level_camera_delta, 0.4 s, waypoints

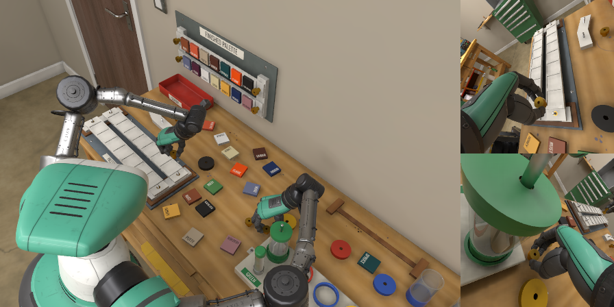R 109 1016 627, 0 100 0, -100 0 4, 15, tips 15 33 123, 24 65 126, 6 61 124, -9 40 59, -21 40 53. L -193 906 850, 0 100 -1, 92 0 -39, 16, tips 15 -32 124, 23 -63 125, 6 -63 125, -10 -43 56, -22 -42 51. Base. Camera 1042, -1 73 68, 100 1 0

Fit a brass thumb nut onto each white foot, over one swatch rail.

R500493500500500500485t502518494i498486496m500494498r499501498l500501498 L500500500500500500485t503478492i498511496m500511495r500500500l501501501 B500500500
